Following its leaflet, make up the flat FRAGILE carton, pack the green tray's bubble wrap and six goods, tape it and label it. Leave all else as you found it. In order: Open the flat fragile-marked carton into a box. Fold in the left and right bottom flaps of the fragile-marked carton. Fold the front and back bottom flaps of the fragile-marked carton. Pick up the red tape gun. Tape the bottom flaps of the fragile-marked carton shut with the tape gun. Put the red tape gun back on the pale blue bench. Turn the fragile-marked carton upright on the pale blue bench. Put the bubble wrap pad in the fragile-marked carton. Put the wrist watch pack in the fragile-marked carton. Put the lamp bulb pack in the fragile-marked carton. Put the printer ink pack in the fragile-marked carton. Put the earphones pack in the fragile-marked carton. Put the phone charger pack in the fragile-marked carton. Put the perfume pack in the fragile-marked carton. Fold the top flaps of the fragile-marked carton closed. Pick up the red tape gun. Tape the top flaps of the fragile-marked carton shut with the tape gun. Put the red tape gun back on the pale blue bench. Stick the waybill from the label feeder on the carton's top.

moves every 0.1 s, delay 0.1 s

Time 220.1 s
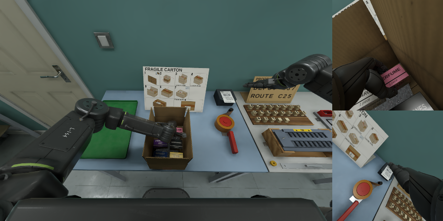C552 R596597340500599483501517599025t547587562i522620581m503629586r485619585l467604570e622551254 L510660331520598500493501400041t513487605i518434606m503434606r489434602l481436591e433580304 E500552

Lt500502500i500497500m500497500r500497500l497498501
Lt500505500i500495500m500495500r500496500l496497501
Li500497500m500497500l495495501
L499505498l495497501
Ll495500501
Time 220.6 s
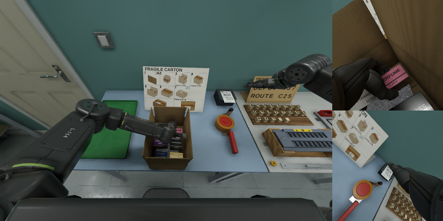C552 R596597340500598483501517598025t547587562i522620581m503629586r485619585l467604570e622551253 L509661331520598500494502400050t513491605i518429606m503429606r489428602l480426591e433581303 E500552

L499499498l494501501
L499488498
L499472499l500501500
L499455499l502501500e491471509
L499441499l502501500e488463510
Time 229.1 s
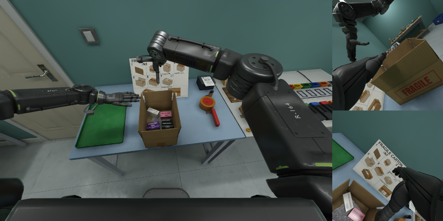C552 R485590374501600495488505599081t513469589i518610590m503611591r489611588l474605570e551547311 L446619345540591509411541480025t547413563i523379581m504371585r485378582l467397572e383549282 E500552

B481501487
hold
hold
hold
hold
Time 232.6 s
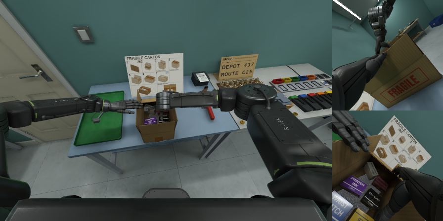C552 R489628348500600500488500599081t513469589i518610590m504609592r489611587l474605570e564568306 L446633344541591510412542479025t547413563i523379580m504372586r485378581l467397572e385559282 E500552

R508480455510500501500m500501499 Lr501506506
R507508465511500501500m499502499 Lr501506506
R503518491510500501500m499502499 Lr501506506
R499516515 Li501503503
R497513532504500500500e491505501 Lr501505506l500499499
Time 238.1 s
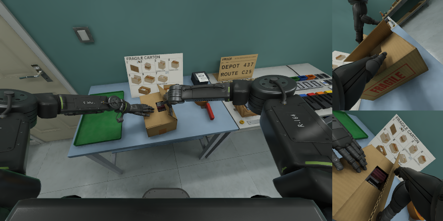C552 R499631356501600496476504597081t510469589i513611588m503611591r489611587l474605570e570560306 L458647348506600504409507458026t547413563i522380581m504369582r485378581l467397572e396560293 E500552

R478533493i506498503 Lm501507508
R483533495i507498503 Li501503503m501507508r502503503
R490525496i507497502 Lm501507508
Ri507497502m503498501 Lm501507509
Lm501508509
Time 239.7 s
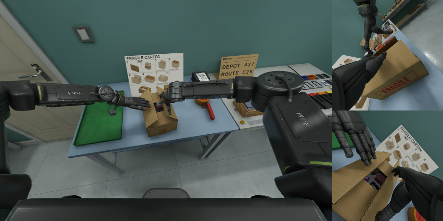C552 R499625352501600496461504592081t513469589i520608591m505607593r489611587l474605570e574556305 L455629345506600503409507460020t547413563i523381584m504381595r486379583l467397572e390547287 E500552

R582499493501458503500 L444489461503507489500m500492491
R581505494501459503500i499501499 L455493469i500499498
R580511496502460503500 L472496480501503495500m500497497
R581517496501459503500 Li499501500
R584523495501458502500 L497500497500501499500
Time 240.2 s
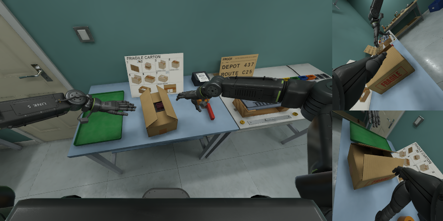C552 R530624350501600497418502557081t513469589i518610589m503611591r489611587l474605570e600554291 L437624333518598506407519467026t547413563i523379581m504371586r486378582l467397572e375553267 E500552

R585526494500456502500
R585527493500456502500e498524497 Lm500499499
R568521493500464502500 Lm500499498
R541512494501477501500
R519505496
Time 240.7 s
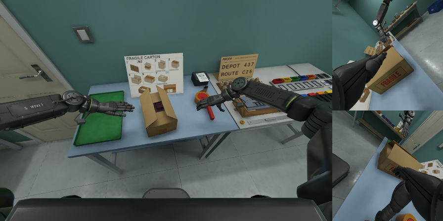C552 R559634349500600497400501508081t513469589i517610589m503611591r489611587l474605570e604565284 L436624332519598505407520468026t547413563i522380581m504370585r486378582l467397572e374553266 E500552

Lm500499498
Lm500499499
hold
hold
Lm500498497
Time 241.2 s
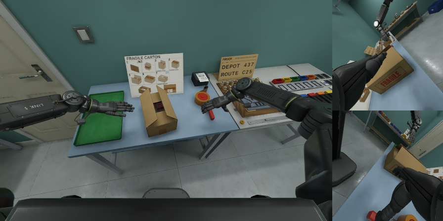C552 R567636348500600498400500494081t513469589i517610589m503611591r489611587l474605570e603566285 L436624332519598505407520468025t547413563i522380581m504372587r486378582l467397572e374553266 E500552

hold
R498500499 L499500499
Lm500499498
Lm500499499
Lm500498498
R500500499
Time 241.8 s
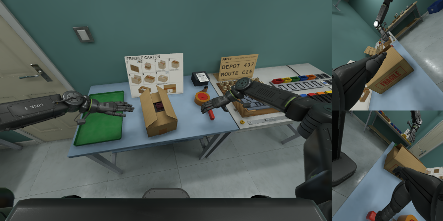C552 R566636348500600498400500494081t513469589i517610589m503611591r489611587l474605570e603566285 L435625332519598505407520468024t547413563i522380581m504372588r486378582l467397572e374553266 E500552

Lm500498497
hold
hold
R500499499 Lm500499498 B507498500
Lm500499499 B519495501
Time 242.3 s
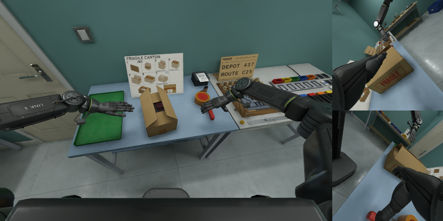C552 R566636348500600498400500494081t513469589i517610589m503611591r489611587l474605570e603566285 L435625332519598505407520468025t547413563i522380581m504372587r486378582l467397572e374553266 E500552

B531492501
R501503505499500500500 B539490501
R502503504 Lm500498497 B543490501
B542490501
B536491501
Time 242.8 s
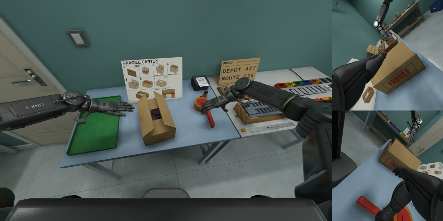C552 R566636348500600497400500494081t513469589i517610589m503611591r489611587l474605570e602567285 L435625333519598505407520468025t547413563i522380581m504371586r486378582l467397572e374553266 E500552

Lm500499498 B525494501
Lm500499499 B512497501
Lm500498498
hold
Lm500498497
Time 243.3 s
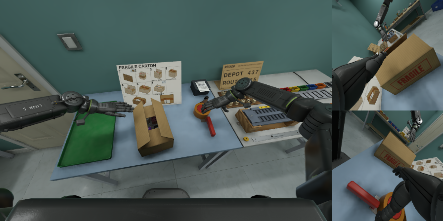C552 R566636347500600498400500494081t513469589i517610589m503611591r489611587l474605570e603566283 L435625331519598505407520468025t547413563i522380581m504371587r486378582l467397572e373553264 E500552

hold
hold
Lm500499498
L500499498m500499499
R500498497
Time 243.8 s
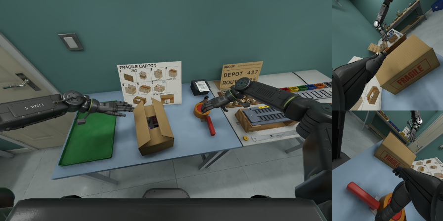C552 R566636348501600497400500494081t513469589i517610589m503611591r489611587l474605570e603566285 L435625332519598505407520468025t547413563i522380581m504372587r486378582l467397572e374553266 E500552

hold
Lm500498497
hold
hold
Lm500499498
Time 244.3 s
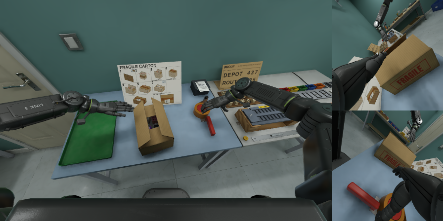C552 R566636348501600498400500494081t513469589i517610589m503611591r489611587l474605570e603566285 L435625332519598505407520468025t547413563i522380581m504372587r486378582l467397572e374553266 E500552

Ri500500501 Lm500499499
Rt500502503i500496504m500498501r500500501 Lm500498498
Rt500508508i500489510m500493506r500496504l500499502
Rt500515512i500485511m500486511r500488509l501494507 Lm500498497
Rt500517511i500485510m500484511r500486510l501490510
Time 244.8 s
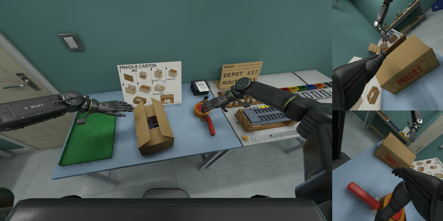C552 R566636348501600498400500494081t513470591i517608592m503609592r489611588l474605570e603566285 L435625332519598505407520468025t547413563i522380581m504371586r486378582l467397572e374553266 E500552

Rt500513506i500489506m500487507r500485510l501488511
Rm500492504r500490506l502488509 Lm500499498
Rr500494503l501493506 Lm500499499
Rr500497501
R501507499t500508501i500496501m500495500r500495501l500496502
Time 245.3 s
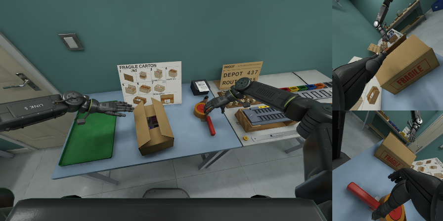C552 R566636348501600498400500494081t513490603i517590604m503590605r489591602l476589585e603566285 L435625332519598505407520468025t547413563i522380581m504372587r486378582l467397572e374553266 E500552

R503532498502501500500t500513501i500491501m500490500r500490500l501493504 Lm500498497
R504549497503501501500t500516501i500488501m500488500r500488500l501492504
R503544497t499513500i501491499m500488500r500489500
Rt499505500i501491499m500488500r500488500l500493503 Lm500499498
Rt500504500i500496500m500495500r500495500l500491502 Lm500499499
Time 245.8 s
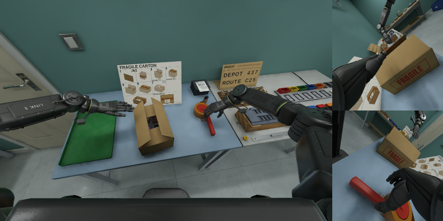C552 R567648348500600499400500495058t513506604i517576606m503577605r490578602l477580590e600573286 L435625332519598505407520468025t547413563i522380581m504372587r486378582l467397572e374553266 E500552

Rt500501500r500495500 Lm500498498
Rt501513499i500494500m500498500
Rt500501500i500497500l500499500 Lm500498497
R501505499t500498500
R501521499
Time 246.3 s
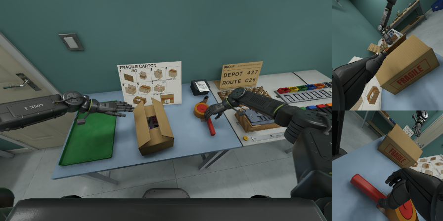C552 R567650348500600500400500495041t513515604i518568605m503570605r490569602l477571592e600574286 L435625332519598505407520468025t547413563i522380581m504371586r486378582l467397572e374553266 E500552

R501536498500500499500 Lm500499498
R500540498 Lm500499499
R500536498
R500529498e478517508
R500522498t500504500i500496500m500496500r500496500l500496500 Lm500498497
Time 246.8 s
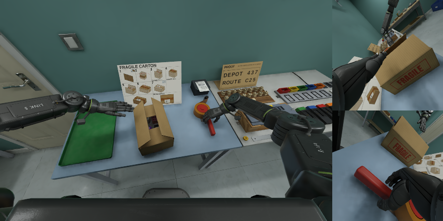C552 R568662348500600500400500495046t513510604i518569605m503569605r490569602l477571592e593581288 L435625332519598505407520468025t547413563i522380581m504372587r486378582l467397572e374553266 E500552

R500513498t500505500i500495500m500495500r500495500l500495500
R500506499t500505500i500495500m500495500r500495500
Rt500504500i500495500m500495500r500495500l500496500 Lm500499498
Rt500504500i500495500m500495500r500495500l500495500 Lm500499499
Ri500494500m500495500r500495500l500495500 Lm500498498
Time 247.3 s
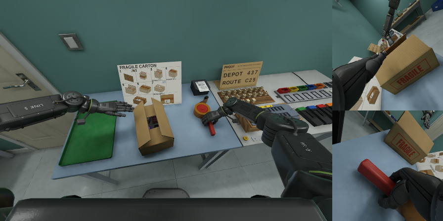C552 R568668347500600500400500495037t513515604i518564605m503564605r490564602l477566592e589585289 L435625332519598505407520468025t547413563i522380581m504372587r486378582l467397572e374553266 E500552

Rt500504500i500494500m500495500r500495500l500495500
Rt500504500i500494500m500495500r500495500l500495500 Lm500498497
Rt500504500i500493500m500495500r500495500l500495500
Rt500504500i500493499m500495500r500495500l500495500
Rt500504500i500492499m500495500r500499500l500495500 Lm500499498
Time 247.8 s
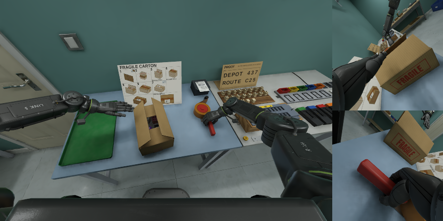C552 R568667348500600500400500495022t513521604i518557606m503555605r490555602l477557592e589585289 L435625333519598505407520468025t547413563i522380581m504371586r486378582l467397572e374553266 E500552

Rt500504500i500493500m500495500l500495500 Lm500499499
Rt500499500i500495500m500495500l500499500
Ri500501500m500494500
Rt501514496i500493497m500497498r500498499l500498500 Lm500498497
Rt503532487i499484493m500495496r500496499
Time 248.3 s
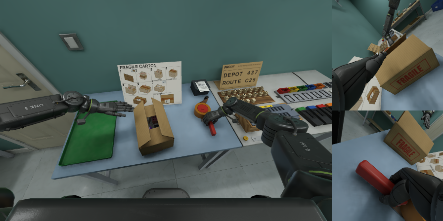C552 R568667348500600500400500495016t513521605i518550606m503548606r490554602l477553592e589585289 L435625333519598505407520468025t547413563i522380581m504371586r486378582l467397572e374553266 E500552

Rt506543476i498477489m501491494r500494498l501497499
Rt506540476i498476488m501490495l501495499 Lm500499498
R501497499t504534479i498476487r501494498l502493498 Lm500499499
R500488498t503531481m500495498 Lm500498498
R500474499t503529482l502493498
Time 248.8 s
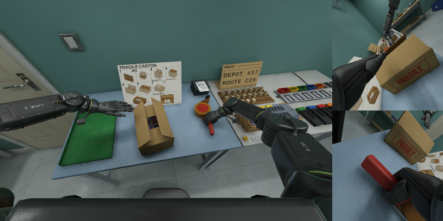C552 R568668347500600500400500494000t515534601i518547604m504542602r490549600l476552592e589585289 L435625332519598505407520468024t547413563i522380581m504372588r486378582l467397572e374553266 E500552

R500456499i498478489 Lm500498497
R500441499i499480490m500498499e530464493
R500427499
R499419498t502527484m500499500r500497499l503494498 Lm500499498
R499415498 Lm500499499
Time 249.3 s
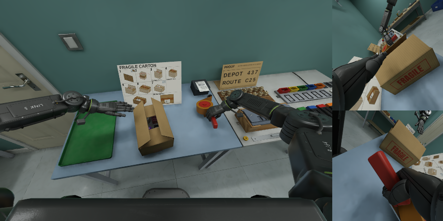C552 R568651347501600499400501495000t515536600i517545603m504541602r491548601l476551592e599574286 L435625332519598505407520468025t547413563i522380581m504372587r486378582l467397572e374553265 E500552

R499422498e519465491 Lm500498498
R500445498t502527485r499496498e512476493
Re505487498 Lm500498497
hold
hold
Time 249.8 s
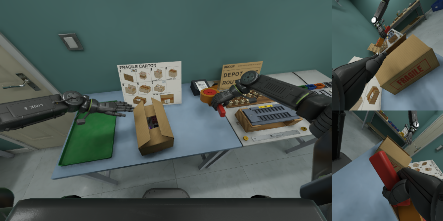C552 R568626347501600499400501495000t514536601i517545603m504541602r490547601l477550591e606562282 L435625332519598505407520468025t547413563i522380581m504371585r486378582l467397572e374553266 E500552

Lm500499498
Lm500499499
hold
R499498499502500501500t502526485m499500500r500495498l504495498
R499498499 Lm500498497
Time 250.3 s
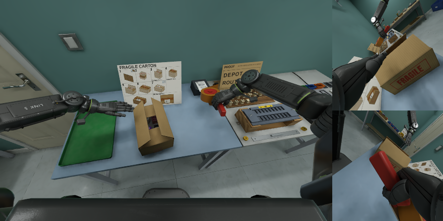C552 R568625347501600499400501495000t514536601i517545603m504541602r490547601l476550591e606561282 L435625332519598505407520468025t547413563i522380581m504371586r486378582l467397572e374553266 E500552

hold
R499498498502500500500
Rt501526486l502496499 Lm500499498
Lm500499499
Lm500498498
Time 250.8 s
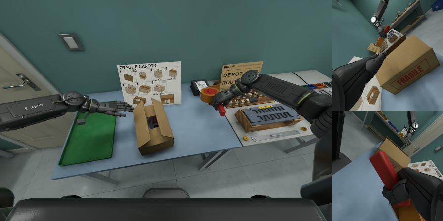C552 R567625347500600499400500495000t514536601i517545603m503541602r490547601l477550591e607561282 L435625332519598505407520468025t547413563i522380581m504372587r486378582l467397572e374553266 E500552

R500497499
Rm500500501r501494497l503495498 L501499499m500498497
R495489502502510502500 L517499502500504498500
R487478507503524505500 L541498506501509495500
R482468509504536509500 L562498509501514493500m500499498
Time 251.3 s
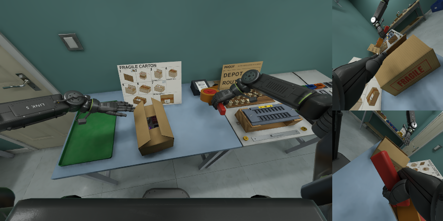C552 R567625347500600500400500497000t513536601i517544603m503542603r491547601l477551591e607561282 L436625333519598505407520469025t547413563i522380581m504371586r486378582l467397572e374553266 E500552

R481462509503542512500i499480490m501493495l502496499e519484478 L573498511501516492500m500499499
R482458506503543514500r500493497l501496499e519483476 L577497511501517491500
R483456502502544516500 L579497511501517491500
R484455499502543518500m500496498l501495498 L579497511501517491500m500498497
R485455497502543519500t502527485i498481490 L579497511501517490500
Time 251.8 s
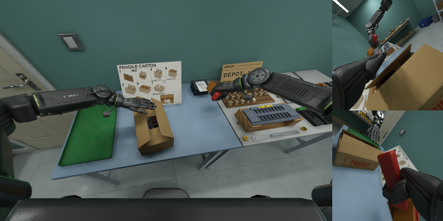C552 R559610351486599506417485554000t513535601i518543603m505539601r491547601l478549591e614555272 L467624338531595500405531491025t547413563i522380581m504371586r486378582l467397572e386558284 E500552

R485455497503541521500 L579497512501517490500
R484456499503539524500 L579497512501517490500m500499498
R483457501505535528500 L579497512501517491500m500499499
R482458503506532531500 L578497512501517491500m500498498
R481459505507530533500 L561497509501513492500
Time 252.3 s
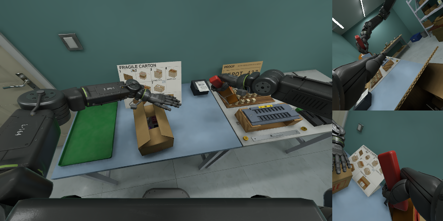C552 R553593352464590522465465587000t514535601i518543603m505538601r491546601l478547590e619550262 L498623343542591491410542514025t547413563i522380581m504372587r486378582l467397572e410567300 E500552

R481459508509529534500 L538498504501508495500m500498497
R481459510510528535500
R480459511512528536500e492529512
R480459512512528537500t500527485l501498500 Lm500499498
R480459512513528538500 Lm500499499
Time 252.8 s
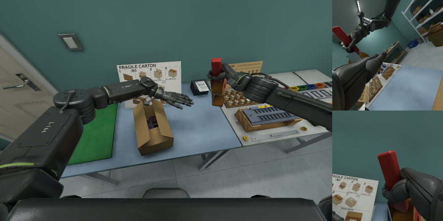C552 R545579357443567547515453587000t514535601i518543603m505538601r491545600l478547590e619559261 L511623345545588488415547522025t547413563i522380581m504372587r486378582l467397572e425571305 E500552

R480459512513528538500
R480461512512528537500r500495497l501497499e467533542
R484469508510522529500 Lm500498497
R489481504506514518500
Rt501527485i498482491m500496498r500498499l502497499
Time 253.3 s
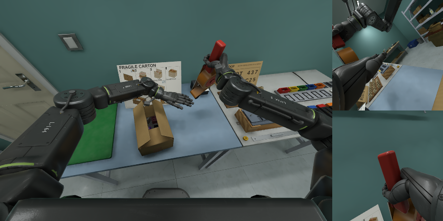C552 R537562363442526578568463563000t513536601i518542603m505538601r490542598l477546590e610571274 L511623345545588488415547522025t547413563i522380581m504371586r486378582l467397572e426571305 E500552

Rl503497499 Lm500499498
Rt502528485i498482490m499496498 Lm500499499
Ri498481490 Lm500498498
Rt501529484
R499498499 Lm500498497
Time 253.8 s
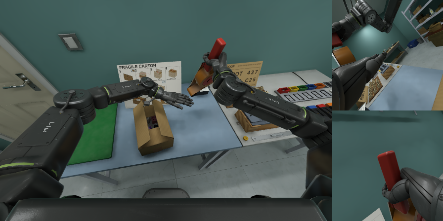C552 R537561364444522580572465560000t513535602i518542604m504537601r490542598l477545590e607573277 L511623345545588488415547522025t547413563i522380581m504371587r486378582l467397572e426571305 E500552

Ri498480489 L498499498
R498498499500500499500r500500501 L497499498
Lm500499498
R498498499499500499500 Lm500499499
Lm500498498
